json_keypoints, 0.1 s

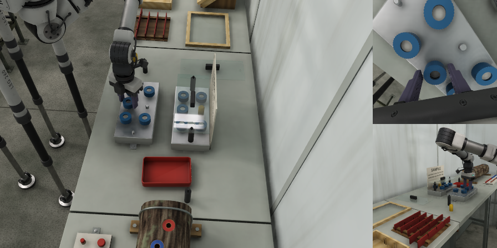R 547 -43 69, 0 0 -100, 98 -20 0, 50. Base. Camera 988 -749 968, -18 60 -78, 94 34 4
{"arm": {"points": [546.5, -43.3, 188.6, 512.4, -36.3, 68.6, 580.7, -50.3, 68.6]}, "base": [0.0, 0.0, 0.000]}

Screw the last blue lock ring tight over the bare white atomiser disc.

{"arm": {"points": [546.4, -43.4, 188.4, 519.0, -42.3, 68.4, 573.7, -44.3, 68.4]}, "base": [0.1, -0.1, 0.000]}
